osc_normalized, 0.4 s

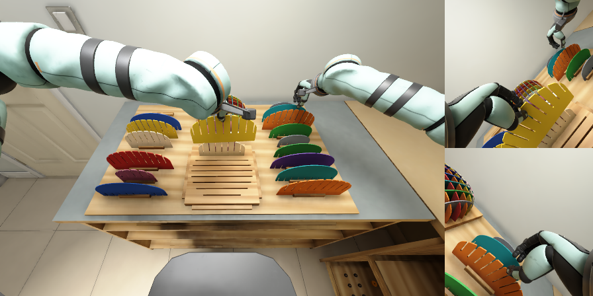R 640 -279 1006, 12 0 -99, 99 0 12, 16, tips 13 25 104, 18 54 105, 4 54 105. L 468 0 1081, 13 -6 -99, -99 10 -14, 0, tips 15 -37 101, 19 -47 103, 3 -45 101. Base. Head 0 45. Camera 137 -1 1369, 62 0 -78, 0 -100 0

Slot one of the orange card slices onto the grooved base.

[0.002, 0.003, -0.030, 0.000, 0.000, 0.000, 0.59, 0.000, 0.000, 0.000, 0.000, 0.000, 0.000, 0.000, 0.000, 0.000, -0.005, 0.006, -0.023, 0.036, 0.002, -0.006, 1.00, 0.000, 0.000, 0.000, 0.000, 0.000, 0.000, 0.000, 0.000, 0.000, 0.000, 0.000, 0.000, 0.000, 0.000]
